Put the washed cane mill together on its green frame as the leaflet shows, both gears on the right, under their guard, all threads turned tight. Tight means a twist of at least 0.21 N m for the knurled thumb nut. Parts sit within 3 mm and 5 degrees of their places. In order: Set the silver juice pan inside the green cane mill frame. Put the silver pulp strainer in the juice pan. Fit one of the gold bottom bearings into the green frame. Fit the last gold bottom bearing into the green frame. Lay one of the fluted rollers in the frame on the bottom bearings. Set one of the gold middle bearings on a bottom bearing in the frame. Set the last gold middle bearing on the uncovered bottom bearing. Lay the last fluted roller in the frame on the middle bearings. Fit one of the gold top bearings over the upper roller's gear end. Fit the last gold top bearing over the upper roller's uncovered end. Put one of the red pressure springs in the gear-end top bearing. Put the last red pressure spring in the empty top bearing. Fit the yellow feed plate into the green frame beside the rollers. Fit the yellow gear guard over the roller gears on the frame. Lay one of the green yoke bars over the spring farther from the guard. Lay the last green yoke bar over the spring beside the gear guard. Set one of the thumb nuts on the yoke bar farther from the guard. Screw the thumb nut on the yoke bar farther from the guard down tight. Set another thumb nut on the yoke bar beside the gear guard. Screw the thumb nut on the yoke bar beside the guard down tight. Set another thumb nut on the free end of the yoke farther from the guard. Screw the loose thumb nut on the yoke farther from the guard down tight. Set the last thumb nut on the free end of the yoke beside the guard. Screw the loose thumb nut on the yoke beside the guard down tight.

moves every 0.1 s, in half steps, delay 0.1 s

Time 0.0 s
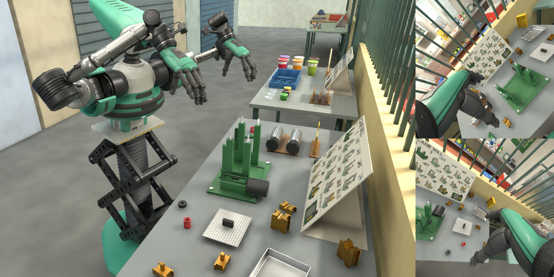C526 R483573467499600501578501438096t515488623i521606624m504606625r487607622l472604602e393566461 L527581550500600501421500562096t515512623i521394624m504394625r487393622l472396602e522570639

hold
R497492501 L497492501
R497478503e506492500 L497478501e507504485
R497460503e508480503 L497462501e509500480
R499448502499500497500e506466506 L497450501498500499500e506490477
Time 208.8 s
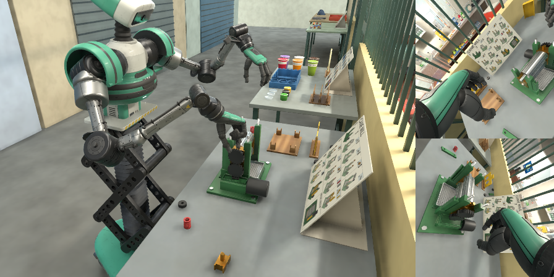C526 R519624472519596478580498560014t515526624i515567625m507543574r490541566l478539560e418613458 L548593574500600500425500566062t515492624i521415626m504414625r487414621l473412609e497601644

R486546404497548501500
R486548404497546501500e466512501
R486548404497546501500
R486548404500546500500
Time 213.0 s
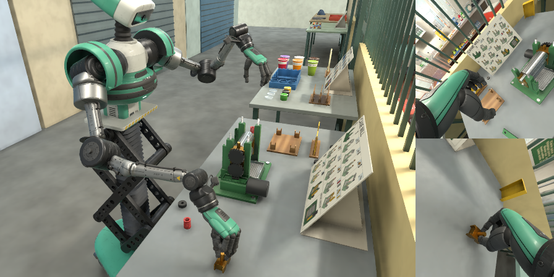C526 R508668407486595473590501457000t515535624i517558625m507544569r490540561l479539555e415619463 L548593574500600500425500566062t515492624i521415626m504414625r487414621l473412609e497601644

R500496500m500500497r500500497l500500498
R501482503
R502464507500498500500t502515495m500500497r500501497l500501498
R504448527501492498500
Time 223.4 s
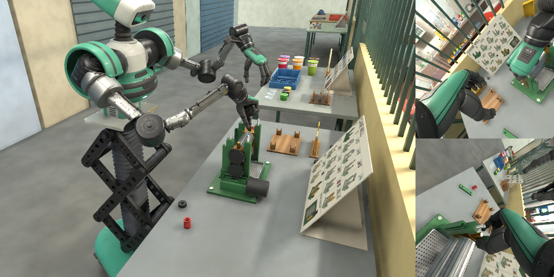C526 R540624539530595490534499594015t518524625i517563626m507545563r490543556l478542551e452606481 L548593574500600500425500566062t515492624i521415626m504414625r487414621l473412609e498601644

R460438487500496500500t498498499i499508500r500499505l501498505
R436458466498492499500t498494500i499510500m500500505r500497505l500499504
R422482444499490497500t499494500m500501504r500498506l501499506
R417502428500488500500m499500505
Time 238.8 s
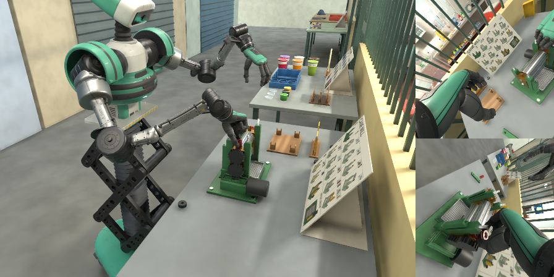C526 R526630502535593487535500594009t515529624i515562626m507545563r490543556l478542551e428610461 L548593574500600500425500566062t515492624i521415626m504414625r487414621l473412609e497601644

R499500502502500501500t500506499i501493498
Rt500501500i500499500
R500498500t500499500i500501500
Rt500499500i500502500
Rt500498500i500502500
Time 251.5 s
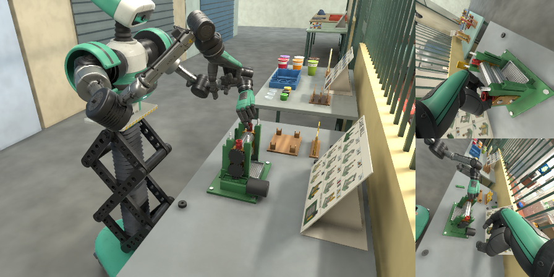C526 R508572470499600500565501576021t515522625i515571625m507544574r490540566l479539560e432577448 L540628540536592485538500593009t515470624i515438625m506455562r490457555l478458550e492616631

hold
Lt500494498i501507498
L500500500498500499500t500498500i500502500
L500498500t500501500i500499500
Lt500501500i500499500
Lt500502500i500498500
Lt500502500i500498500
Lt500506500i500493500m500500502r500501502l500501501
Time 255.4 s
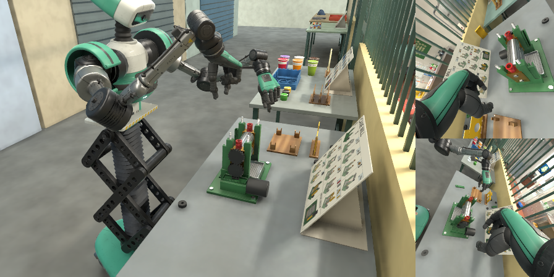C526 R509572469500600500565500576021t515522625i515571625m507544574r490540566l479539560e435577447 L561615557517599499485504599021t515478624i515428626m506456574r490460566l479461559e501608631

B529502499
B533502499
B534502499
B533502499
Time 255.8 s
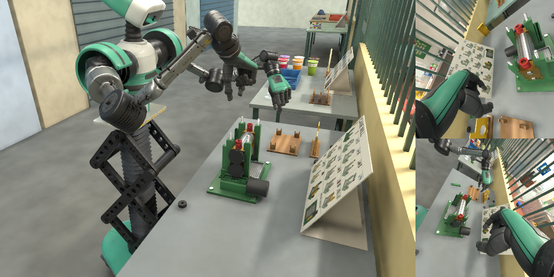C526 R522572465499600500565501576021t515522625i515571625m507544574r490540566l479539560e448577443 L575616553516599499485504599021t515478624i515428626m506456574r490460566l479461559e514608627

B531501499
B526501499
B520501499
L497498501 B512501499
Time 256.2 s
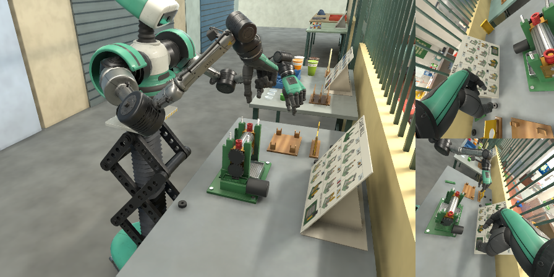C526 R534573460499600500566501575021t515522625i515571625m507544574r490540566l479539560e458577439 L586616548516599499486503599021t515478624i515428626m506456574r490460566l479461559e525608623

hold
hold
hold
hold
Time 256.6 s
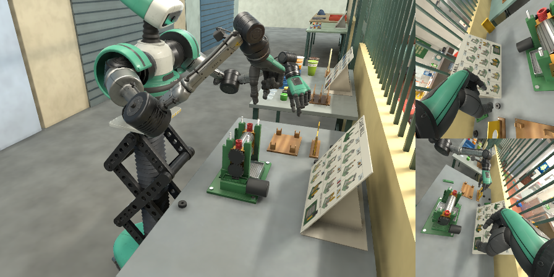C526 R535572460499600500566501575021t515522625i515571625m507544574r490540566l479539560e459577439 L588616548516599499486504599021t515478624i515428626m506456574r490460566l479461559e526608623

hold
hold
hold
hold
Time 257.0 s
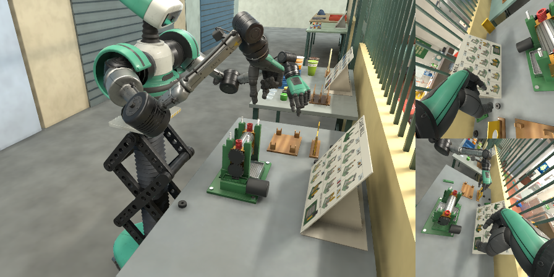C526 R536573460499600500566501575021t515522625i515571625m507544574r490540566l479539560e459577439 L588616548516599499486504599021t515478624i515428626m506456574r490460566l479461559e526608623

hold
Lt500502501i500497501m500500503
Lt500511502i501488502m499500515r500502507l500501503
Lt500523501i503477501m498484538r499495533l501502520
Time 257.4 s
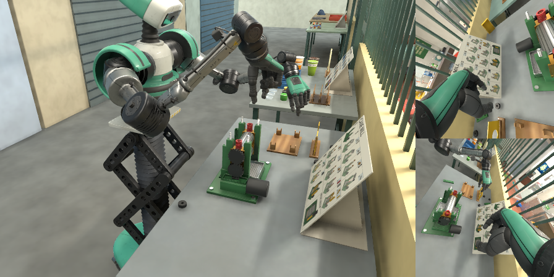C526 R535572460499600500566500575021t515522625i515571625m507544574r490540566l479539560e459577439 L588616548517599499486504599021t515478624i515428626m506456575r490460566l479461559e526608623

Lt501526499i503475498m496452546r496463553l498482543
Lt500524497i502479497m498440533r499441546l492448543
Li503488497r501443522l491437522
Li503494499m501479501r498467503l495457502
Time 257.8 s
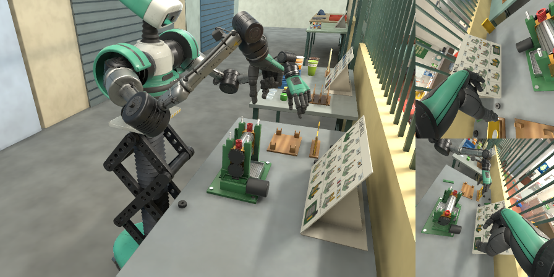C526 R535572460499600500566501575021t515522625i515571625m507544574r490540566l479539560e459577439 L588616548516599499486504599092t515509624i518398625m503406626r489418623l474429609e526608623

Lm501493500r499484498l500480493
Ll501492496
hold
hold
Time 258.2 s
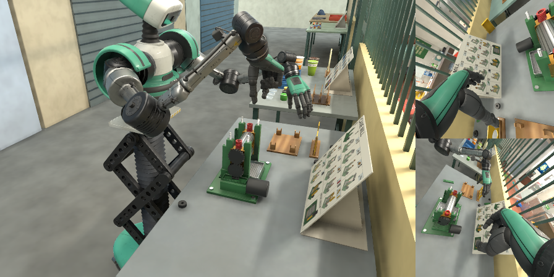C526 R535572460499600500566501575021t515522625i515571625m507544574r490540566l479539560e459577439 L588616548516599499486504599096t515512623i521394624m504394626r488394622l472398604e526608623

hold
hold
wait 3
L513506511499492504500t500491501i500507501m500504499r500504500l500503502
L528512522497480509500t500486501i500513501m500510499r500510500l500507504
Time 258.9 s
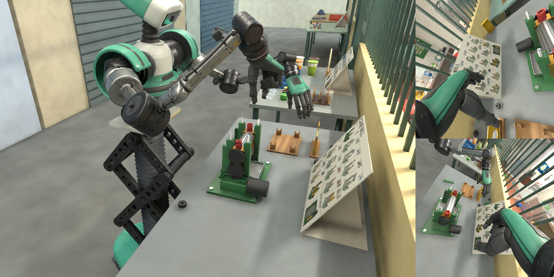C526 R535572460499600500566500575021t515522625i515571625m507544574r490540566l479539560e459577439 L589616548516599499484504599096t515510623i521396625m504395626r488394622l472396603e526608623

L549520537496468513500t500485501i500514501m500511500r500511500l500509505
L564526549492458516500t500487500i500512500m500513500r500511500l501509504
L574532556489452520500t500487500i500512500m500513500r500511500l501510503
L577534559487448521500t500486500i500511500m500512500r500511500l500509502
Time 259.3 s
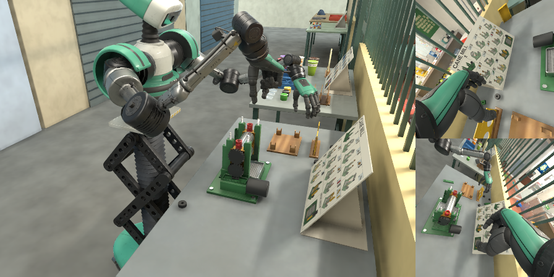C526 R535572460499600500566500575021t515522625i515571625m507544574r490540566l479539560e459577439 L599621556505600497460505592069t515494624i521412626m504408625r488407622l472406607e526608623

L579534560485448518500t500486500i500511500m500512500r500511500l500510501
L576534561484448516500t500489500i500512500m500512500r500511500l500512500
L571532558483450513500t500491500i500512500m500512500r500512500l500512500
L564528553484454509500t500493500i500506500m500512500r500512500l500512500
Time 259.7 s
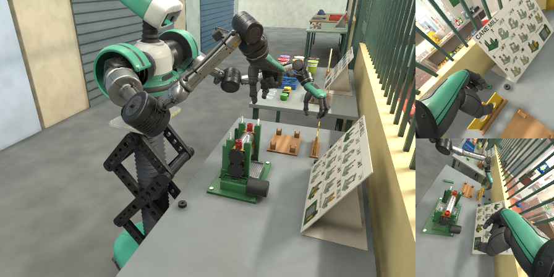C526 R535572460499600500566500575021t515522625i515571625m507544574r490540566l479539560e459577439 L615628569495599485428507569038t515479624i521427626m504424625r488421622l473421609e527606623

L550522540487466506500t500498500i500505500m500505500r500506500l500505500
L531514527491478503500t500497500m500504500r500506500l500505500
L516506514496488501500t500498499i500504499m500500499
L506502506t500499500i500501500m500502500l500502500
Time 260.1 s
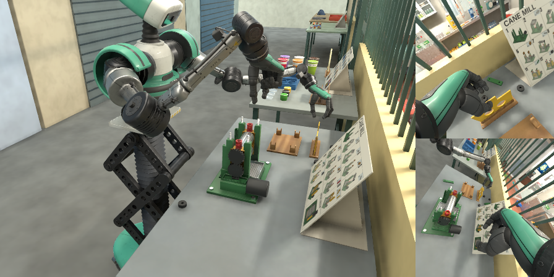C526 R535572460499600500566501575021t515522625i515571625m507544574r490540566l479539560e459577439 L624632576494596474414509551025t515473624i521434625m504433625r488432622l472431609e528605622

L502500501501498498500t500498500i500501500m500501500
Lt501495499i500503499m500502500
Lt500500501i500499500m500501500
Lt500502500
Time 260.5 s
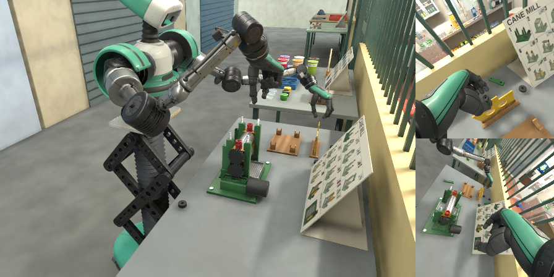C526 R535572460499600500566501575021t515522625i515571625m507544574r490540566l479539560e459577439 L625632577495596474414509550020t515470624i521436625m504434625r488433622l472431609e527605622

Li500498501
Lt500501500m500499500
L500502500
L501518503499500502500
L501536503
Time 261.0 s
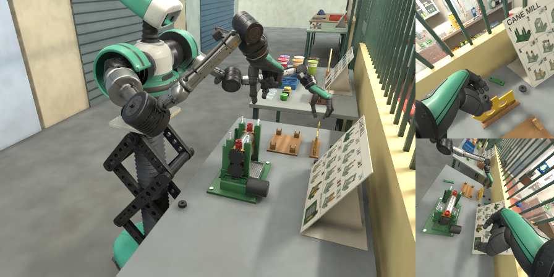C526 R535572460499600500566501575021t515522625i515571625m507544574r490540566l479539560e459577439 L625632577495596474414509550024t515473624i521434626m504434625r488433622l472431609e527605622

L501546503500502500500
L501546503500502500500
L500540500
L500532500
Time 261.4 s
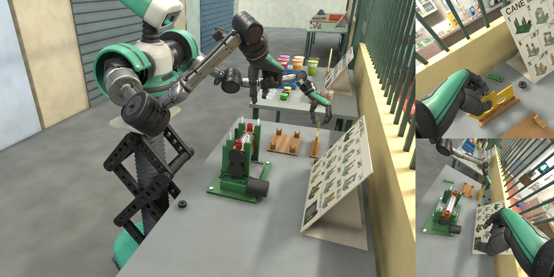C526 R535572460499600500566501575021t515522625i515571625m507544574r490540566l479539560e459577439 L625642577494596474414508551024t515473624i521434626m504433625r488433622l472431609e527607620

L500518500
hold
L498500499
Lt500497500i500504500m500502500r500504500l500503500
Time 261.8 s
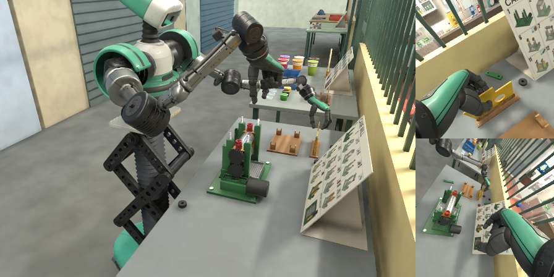C526 R535572460499600500566501575021t515522625i515571625m507544574r490540566l479539560e459577439 L625646577494596474414508551024t515473624i521434626m504433625r488433622l472431609e527608620

Lt500495500i500506500m500504500r500506500l500505500
Lt500495500i500506500m500504500r500506500l500505500
Lt500495500i500507500m500505500r500506500l500505500
Lt500496500i500506500m500505500r500506500l500505500
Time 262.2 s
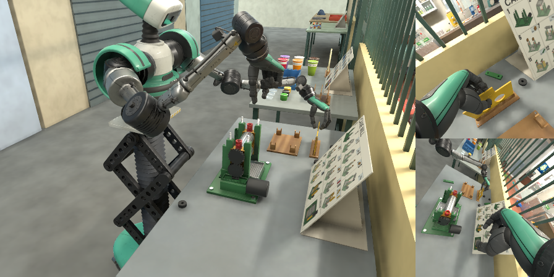C526 R535572460499600500566501575021t515522625i515571625m507544574r490540566l479539560e459577439 L625646577494596474414508551013t515467624i521441626m504438625r488440622l472437609e526608620

Lt500496500i500507499m500505500r500506499l500505500
Lt500495500i500507499m500505500r500506499l500505500
Lt500495500m500505500r500505500l500505500
Lt500500499i500500499m500505500l500505500
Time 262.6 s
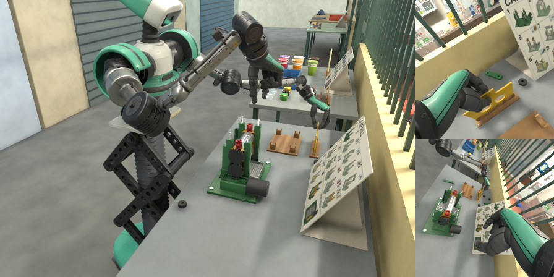C526 R535572460499600500566501575021t515522625i515571625m507544574r490540566l479539560e459577439 L625646577494596474414508550004t515464625i521447626m504443625r488446621l472442609e526608620

Li500500499m500505500
Lt500494499i500504499m500500499r500504500l501505500
Lt501487497i499507498m500500499
Lt501481494i499511496m500501498
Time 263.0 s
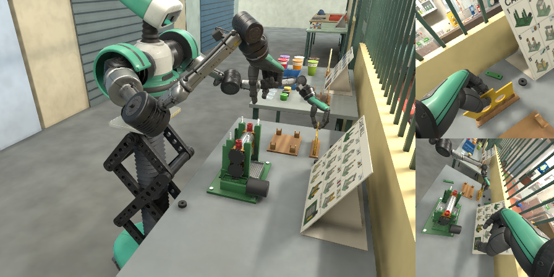C526 R535572460499600500566501575021t515522625i515571625m507544574r490540566l479539560e459577439 L625646577494596474414508550001t515463625i521446626m504447624r488451622l472449609e526608620

Lt502481493i499512496r500503498
Lm500502499r501504498
Lt501483494i499513495
hold
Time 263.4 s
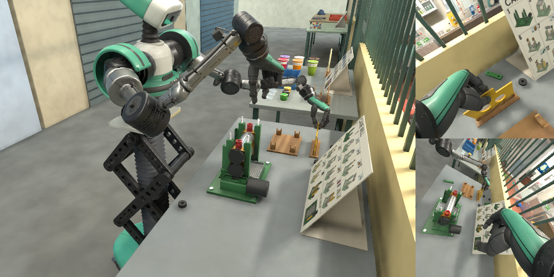C526 R535572460499600500566501575021t515522625i515571625m507544574r490540566l479539560e459577439 L625646577494596474414509550000t516461624i522447626m504448624r488451622l473450609e526608620

Lr500503499
hold
L500498500
L500488500
L500478500
L500468500
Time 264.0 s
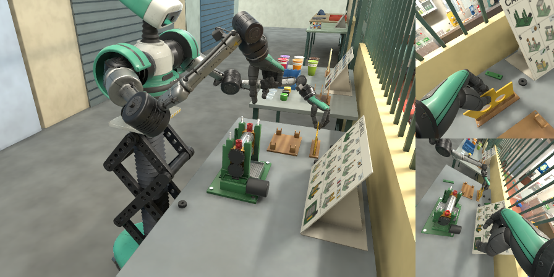C526 R535572460499600500566501575021t515522625i515571625m507544574r490540566l479539560e459577439 L625645577494596474414508550000t516462625i522447626m504448624r487452622l473450609e527608620

L499466502
L499466502
L500466500
L492458493500504500500
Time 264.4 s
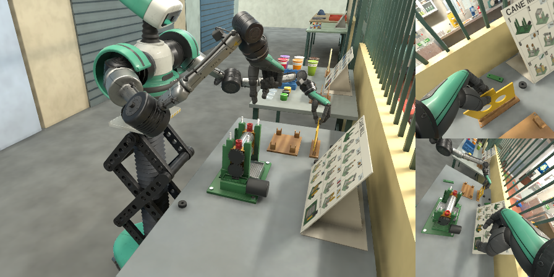C526 R535572460499600500566501575021t515522625i515571625m507544574r490540566l479539560e459577439 L625639577494596474414508550000t516462625i522447626m504448624r487452622l473450609e527606621

L482448485500506500500
L466440476500508500500
L456438473502508501500
L461450477502508501500
